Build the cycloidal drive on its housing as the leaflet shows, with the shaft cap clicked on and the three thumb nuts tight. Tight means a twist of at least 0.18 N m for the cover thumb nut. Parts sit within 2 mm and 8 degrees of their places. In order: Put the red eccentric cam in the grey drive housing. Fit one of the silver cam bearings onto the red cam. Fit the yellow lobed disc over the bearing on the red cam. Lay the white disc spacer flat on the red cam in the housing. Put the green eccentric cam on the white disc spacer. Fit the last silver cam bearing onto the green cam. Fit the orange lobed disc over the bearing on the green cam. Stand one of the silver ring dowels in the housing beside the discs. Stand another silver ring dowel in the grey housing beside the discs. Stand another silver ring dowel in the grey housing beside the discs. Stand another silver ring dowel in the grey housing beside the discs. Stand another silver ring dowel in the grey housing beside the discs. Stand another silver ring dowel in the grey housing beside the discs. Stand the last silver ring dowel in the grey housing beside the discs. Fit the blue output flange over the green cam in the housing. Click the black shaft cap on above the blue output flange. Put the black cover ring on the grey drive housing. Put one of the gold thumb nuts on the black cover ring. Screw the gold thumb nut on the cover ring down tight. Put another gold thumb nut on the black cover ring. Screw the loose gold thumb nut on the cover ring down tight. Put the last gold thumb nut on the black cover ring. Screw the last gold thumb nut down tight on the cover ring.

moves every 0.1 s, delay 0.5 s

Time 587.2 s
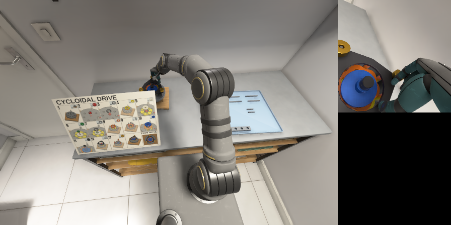C557 R482640397500600501440499580023t513513604i513561604m505536562e529564311 E494557

R507499514i499506500
R512500511
R514499508i499500500
R515500503i499497500
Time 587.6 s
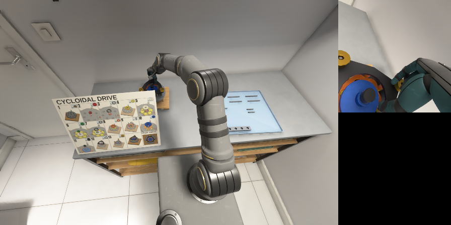C557 R478640399500600500440500580025t513513604i513564606m505536562e527566313 E494557

R515500500i499495500
R515500496i500493500
R513499492i501491499
R509499489i501491499
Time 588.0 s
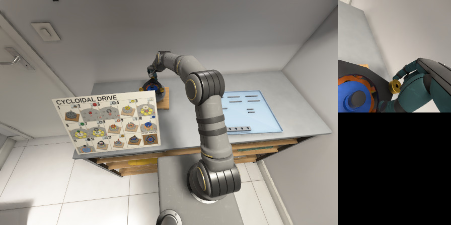C557 R479640403500600500440500580029t513513604i513572606m505536562e527569315 E494557

R504499487i501492499
R500499487i501495500
R495500489
R492499491i501499501
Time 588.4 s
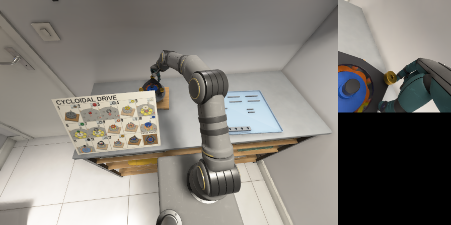C557 R481640403500600500440499580029t513513604i511572605m505536562e528568314 E494557

R488500494i501502501
R487500497
R485500501i500504500
R486500505i500506500
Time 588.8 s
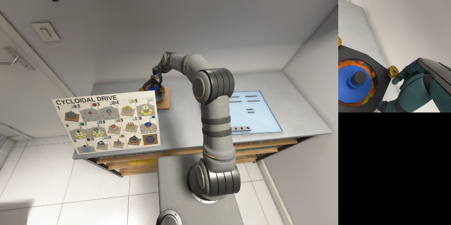C557 R485640400500600501440499580024t513513604i512563604m505536562e531565312 E494557

R488500508i500507500
R492500511i500509501
R497500513i499509501
R502500514i499507500
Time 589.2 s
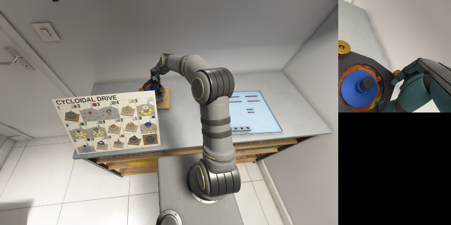C557 R482640397500600501440499580023t513513604i513561605m505536562e529564311 E494557

R507500513
R511500511
R515499508i498500500
R514499505i498498500
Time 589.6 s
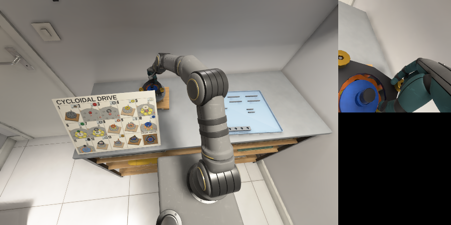C557 R478640399500600500440500580024t513513604i514563605m505536562e527566313 E494557

Ri498495500
Ri499493500
Ri500492500
Ri501492500
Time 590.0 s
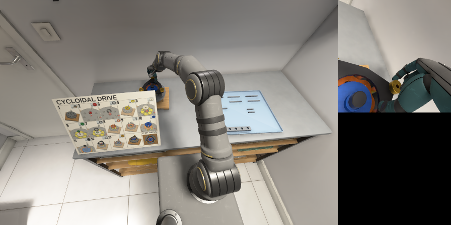C557 R478640403500600500440500580028t513513604i514571605m505536562e527569315 E494557

Ri501491500
Ri502491499
Ri502490499
R504500498i502490499
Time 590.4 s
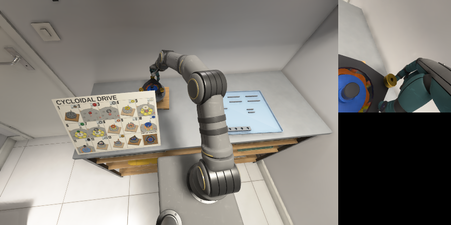C557 R482640404500600500440499580029t513513604i511572605m505536562e528569315 E494557

R508500496i502490499
R511500493i502489499
R511500490
R509500487i502489500
R504500487i502493500
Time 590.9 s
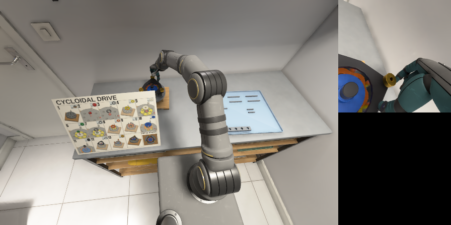C557 R479640403500600501440499580027t513513604i512569605m505536562e527569315 E494557

R500500487
R496499489i500503500
R492499491i499507501
R489499494i499507501
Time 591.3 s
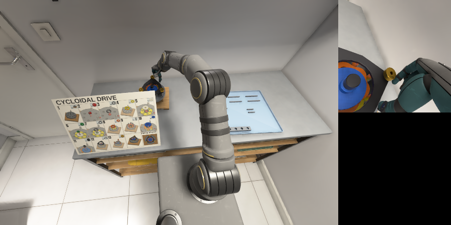C557 R482640402500600501440499580024t513513604i512562604m505536562e528567314 E494557

R487500497i499505500
R485500501i499505500
R486500504i500506500
R488500508i500508500
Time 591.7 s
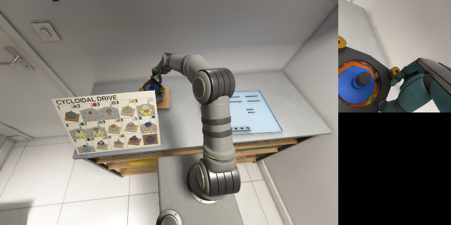C557 R484641398500600501440499580022t513513604i514559605m505536562e531565312 E494557

R493501511i499509500
R497500514i499509500
R502500514i499508500
R507500513
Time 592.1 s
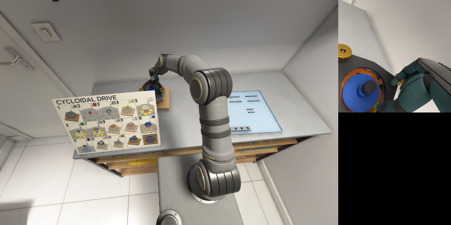C557 R480640397500600500440499580023t513513604i513560605m505536562e528565311 E494557

R511500511i498504500
R514500508i498501501
R516499504i498498501
R516499500i499495501
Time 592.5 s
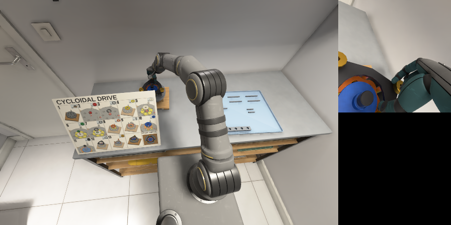C557 R477641400500600500440500580026t513513604i514566605m505536562e526567313 E494557

R515499496i500493500
R513500492i501491500
R509500490i502491500
R504499488i502492500
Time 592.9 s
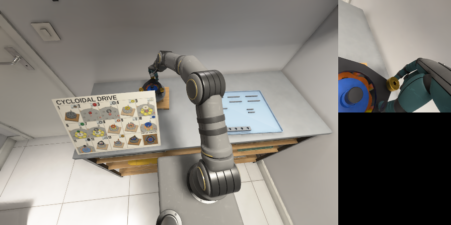C557 R480641403500600500440500580030t513513604i512574605m505536562e527569315 E494557

R499499488
R495499489
R491500491
R489500493
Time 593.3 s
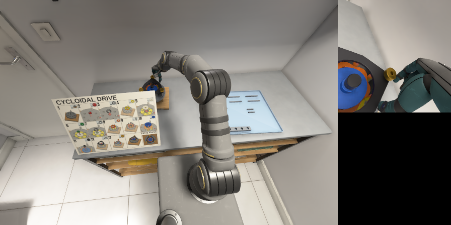C557 R483640401500600501440499580027t513513604i511569606m505536562e528567314 E494557

R487500497i501502499
R485500500i501504499
R487500505
R489500508i500507501
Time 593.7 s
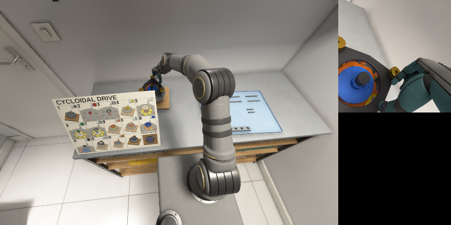C557 R484640399500600501440499580024t513513604i512562605m505536562e531565312 E494557

R493500511i499507501
R497500513
R502500513i498506500
R506500512i498505500
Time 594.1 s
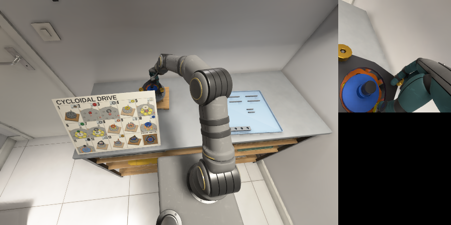C557 R480640397500600500440499580023t513513604i514560604m505536562e529565311 E494557

R511499511
R515499509i498501500
R517499504i499498500
R517500499i499495500
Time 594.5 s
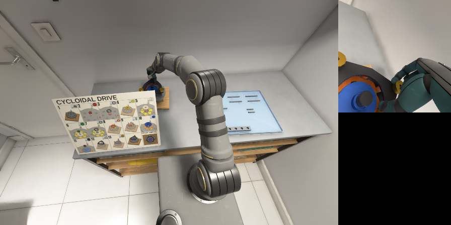C557 R477641400500600500440500580026t513513604i514566605m505536562e526567313 E494557

R514500497i500493500
Ri500491500
Ri501490500
Ri501492500
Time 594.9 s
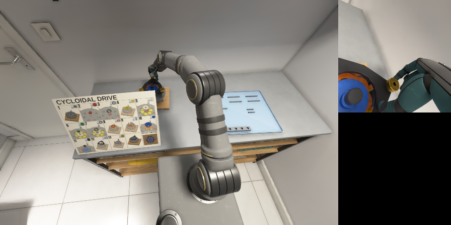C557 R480640404500600500440500580029t513513604i512572605m505536562e527570315 E494557

Ri501496500
hold
R501499498i502497500
R503499495
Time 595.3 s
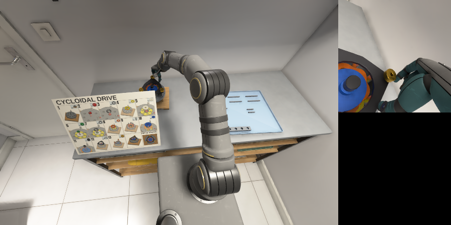C557 R482640402500600500440500580027t513513604i511568605m505536562e528568314 E494557

R505499492
R504499489
R501500488
R497500488
R493500489
R489500492i501502500
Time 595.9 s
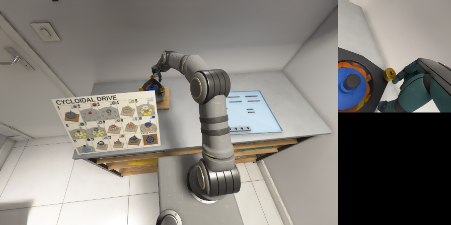C557 R482640402500600500440499580026t513513604i512566605m505536562e528567314 E494557

R487499495i501503501
R486500499i501504501
R486500503i500505501
R488501507i500506500
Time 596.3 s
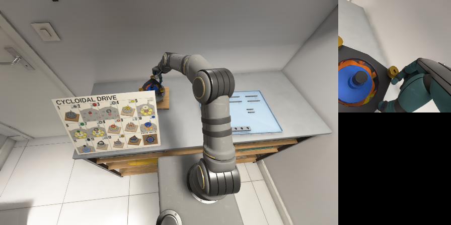C557 R485641400500600501440499580024t513513604i513562605m505536562e531565312 E494557

R491500510i499507500
R495500512i499508500
R499500513i498507500
R504499513i498506500
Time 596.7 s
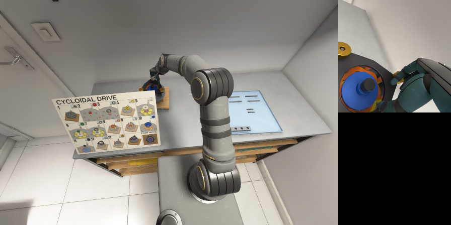C557 R481640397500600500440499580023t513513604i514561605m505536562e529565311 E494557

R509499512
R513499510i498502500
R516500506
R516500501i499496499
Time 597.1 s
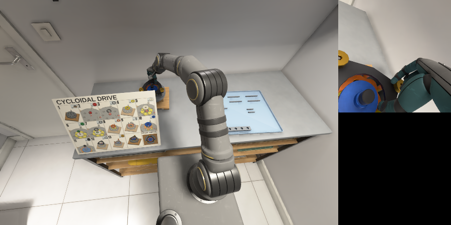C557 R478641400500600500440500580025t513513604i514564606m505536562e526567313 E494557

R516500497i499495499
R514499494i500492500
R512499491i501491500
R508499489i502490500
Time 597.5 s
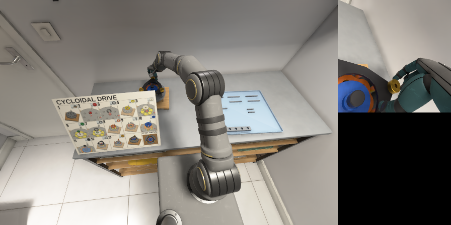C557 R479640403500600500440500580029t513513604i513572606m505536562e527569315 E494557

R503499487i502492500
R498499487
R493499489i501497500
R490500492i500501500
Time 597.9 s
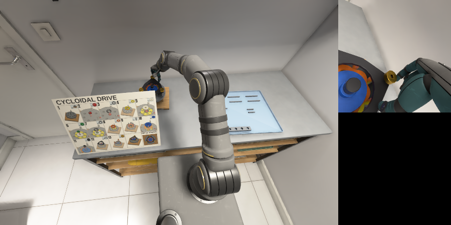C557 R481640402500600500440500580029t513513604i511573605m505536562e528568314 E494557

R488500496i500503500
R486500499i500504500
R485500502i500506501
R487500506i500507501
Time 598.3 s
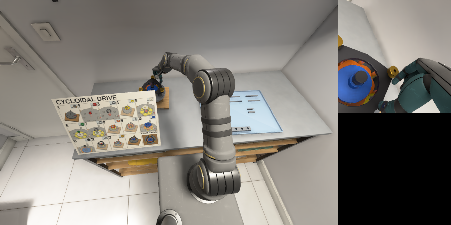C557 R485641399500600501440499580024t513513604i513562605m505536562e531565312 E494557

R490500510i500508501
R495500513i499508500
R499500514i499508500
R504500513i499507500
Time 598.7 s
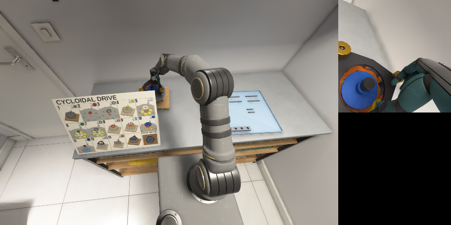C557 R481640397500600500440499580023t513513604i513561605m505536562e529565311 E494557

R509500512i498505500
R513499510
R516500507i498500500
R517500502i499497500
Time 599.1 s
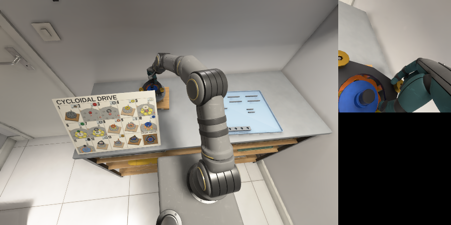C557 R478640399500600500440500580025t513513604i514564605m505536562e527567313 E494557

R516500498i500495500
R511499497i500493500
Ri501491500
Ri501490500
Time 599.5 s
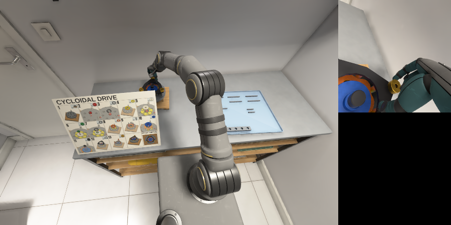C557 R479641403500600500440500580029t513513604i513572605m505536562e527569315 E494557

Ri502492500
Ri502493500
hold
R501500497
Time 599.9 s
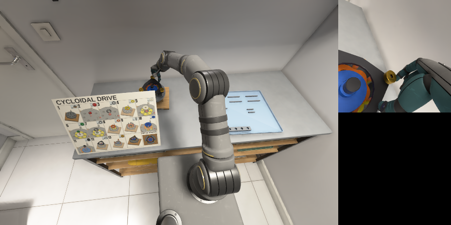C557 R481640402500600500440500580029t513513604i511573605m505536562e528568314 E494557

R503500494
R504500490
R504500488
R500500488i501500499
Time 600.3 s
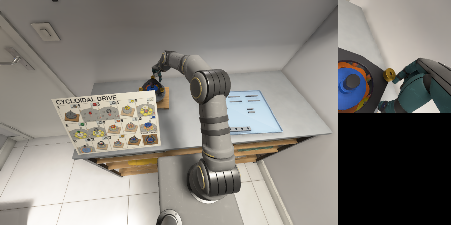C557 R482640402500600500440500580026t513513604i512566605m505536562e528568314 E494557

R495500489i501501500
R492499492i500503500
R489500493i499504500
R487500497i499505500
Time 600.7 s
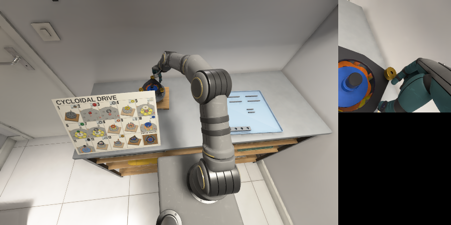C557 R485641402500600501440499580024t513513604i513562605m505536562e530567314 E494557

R485500500i500506500
R485500505i500507501
R488500509i500508501
R492501512i499509501
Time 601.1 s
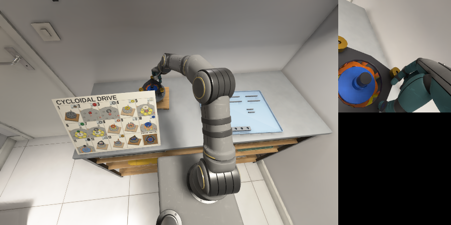C557 R484641398500600501440499580023t513513604i513561605m505536562e530565312 E494557

R497500513
R502500513i499507500
R507500513i499505500
R511500511
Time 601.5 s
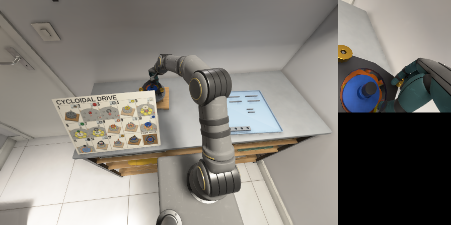C557 R479641398500600500440499580023t513513604i513561605m505536562e528565312 E494557

R514500508i499499500
R515499503i499497500
R516499499i499495500
R515499495i500493500
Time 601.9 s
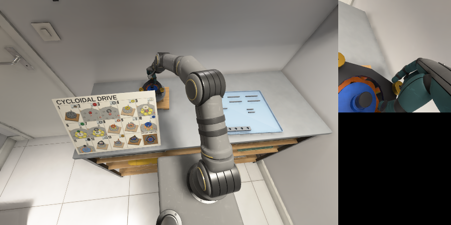C557 R477641401500600500440500580027t513513604i513568606m505536562e526568314 E494557

R513500492i500491500
R509499490i501490500
R504499488i502491499
R500499488i502493499
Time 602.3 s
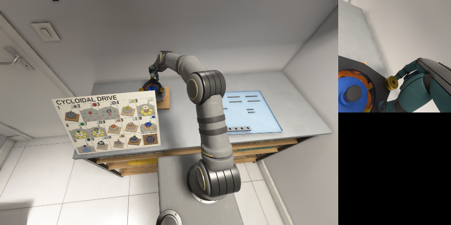C557 R481641404500600500440500580029t513513604i512573605m505536562e528570315 E494557

R495499488
R492500491i501500500
R489500493i500503501
R487500497i500504501
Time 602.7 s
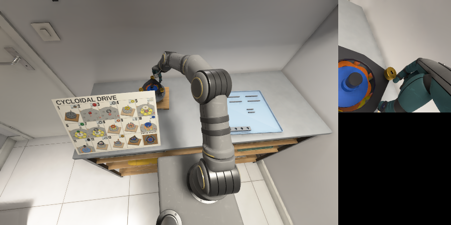C557 R483640401500600501440499580027t513513604i511568605m505536562e529567313 E494557

R485500500i499505501
R485500504i500506500
R488500508i500507500
R492500511i499508500
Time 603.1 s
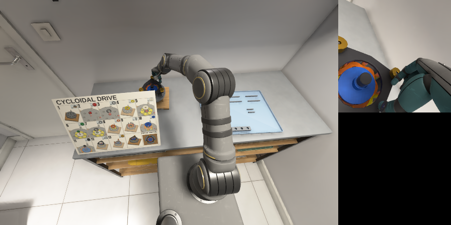C557 R484641398500600501440499580023t513513604i513561604m505536562e530565312 E494557

R497500514i499509501
R500500512
R502500509i498507500
hold
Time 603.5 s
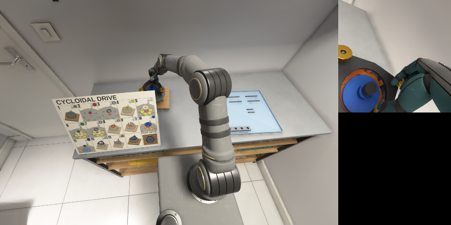C557 R479641398500600500440499580023t513513604i513561605m505536562e528565312 E494557

Ri499501500
Ri500498500
Ri500497500
Ri500496500
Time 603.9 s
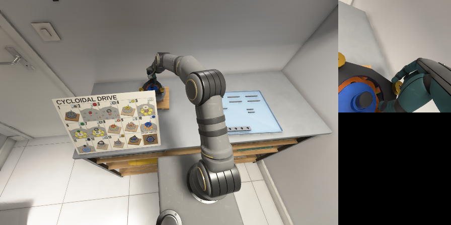C557 R477641401500600500440500580026t513513604i513567606m505536562e526568314 E494557

Ri500495500
R502499501i500495500
R504500502i500494500
R506500504
R507500505i500493499
R509500505
R510500503i500492499
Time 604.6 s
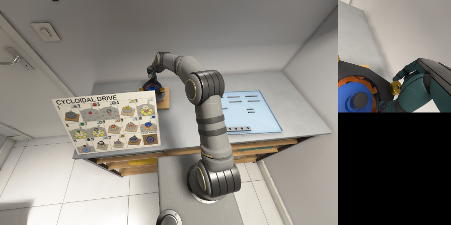C557 R478641402500600500440500580028t513513604i512570605m505536562e526569315 E494557

R511499502
R511499501i500490499
R510499499
R510499498i501488499
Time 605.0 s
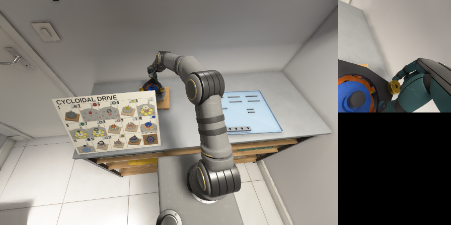C557 R478641403500600500440499580027t513513604i513569605m505536562e527570315 E494557

R509499496i501488499
R508499495i502487499
R507499494
R505499493i502492500
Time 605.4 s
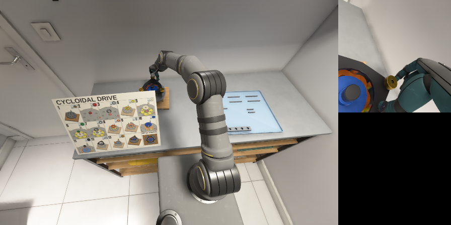C557 R479640403500600501440499580028t513513604i512570605m505536562e526569315 E494557

R505499493
R504500492i501499500
R503500493i501502501
R502499493i500507501
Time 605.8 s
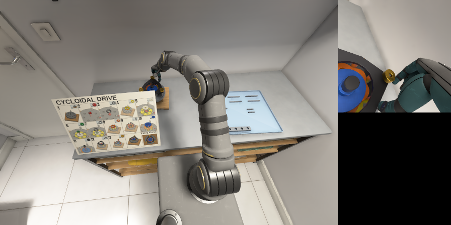C557 R482641402500600501440499580024t513513604i512563605m505536562e528568314 E494557

R500499493i499507500
R498500493i499506500
R496500494
R495500495i500503500
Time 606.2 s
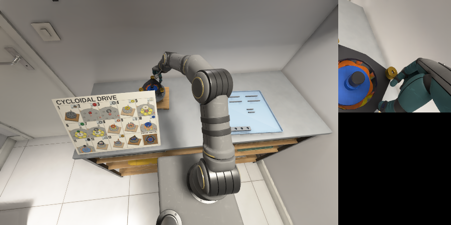C557 R485641401500600500440500580021t513513604i513557605m505536562e531567314 E494557

R494500496
R493500497i500503500
R492500497i500504500
R491500498i501505501
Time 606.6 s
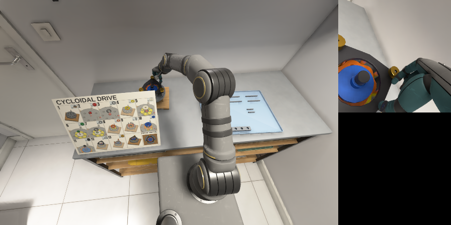C557 R485641399500600501440499580025t513513604i513564605m505536562e531565312 E494557

R491500499i501506501
R491500501i501507501
R492501503
R492501504i500508500
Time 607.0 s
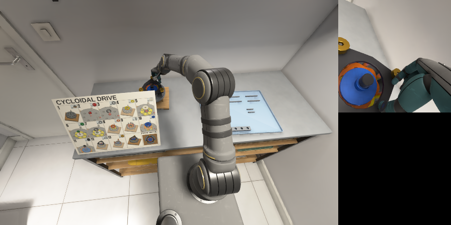C557 R483641398500600501440499580024t513513604i512563605m505536562e530565312 E494557

R492501505i500509500
R500500501i499510500
R503500499i499509500
hold
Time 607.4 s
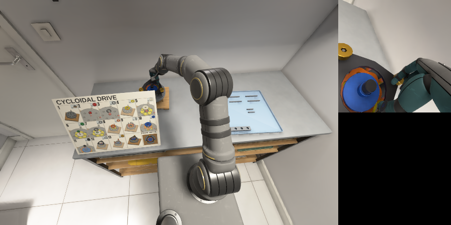C557 R481641397500600501440499580024t513513604i513562605m505536562e529565312 E494557

Ri498503500
Ri498501500
R502499502i498499500
Ri498498500
